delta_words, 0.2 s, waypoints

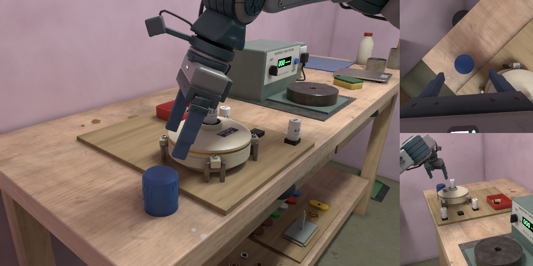R -32 209 477, -36 93 -7, -18 0 98, 95. Camera 334, 1 39 92, 100 -2 0

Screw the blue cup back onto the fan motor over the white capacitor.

R left 2 down 3 near 5 tipaway 0
